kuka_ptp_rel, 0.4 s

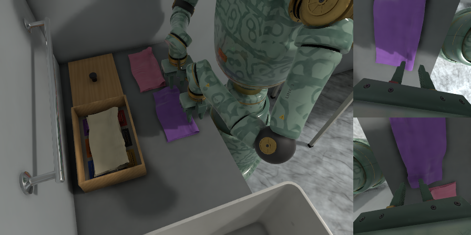R joints 24 21 -61 116 72 -131 27, 295 -72 55, 3 0 -100, 100 -4 3, 34. L joints 40 33 -78 120 76 -115 26, 292 106 57, 3 0 -100, -100 4 -3, 35. Torso joints 337. Base. Camera 540 583 782, -21 -55 -81, -94 35 -1

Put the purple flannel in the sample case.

R: PTP_REL {A1 -1.39, A2 0.44, A3 -1.35, A4 -1.70, A5 -5.30, A6 4.96, A7 -3.20}
R: GRIP(38.3)
L: PTP_REL {A1 -2.08, A2 0.24, A3 -0.25, A4 -2.72, A5 -5.02, A6 4.63, A7 -4.05}
L: GRIP(37.9)
